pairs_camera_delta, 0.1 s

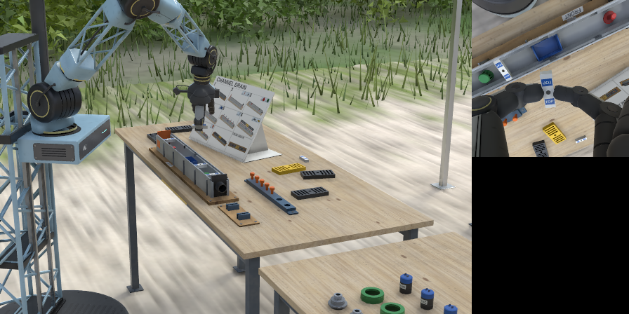R -131 -111 2853, -5 90 43, 7 -43 90, 12, tips 0 -21 158, 30 123 158, 0 14 160, -30 126 156. Base. Camera 925, 0 -96 -30

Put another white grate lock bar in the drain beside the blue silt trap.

position x=-41 y=+35 z=+25 rotation rx=+1.9 ry=-10.3 rz=-0.5 grip=-12 thumb thumb_x=+0 thumb_y=+3 thumb_z=-1 index index_x=+0 index_y=+1 index_z=-1 middle middle_x=+0 middle_y=-8 middle_z=-3 ring ring_x=+0 ring_y=+0 ring_z=+0 | base forward=+0 left=+0 turn_left=+0.0
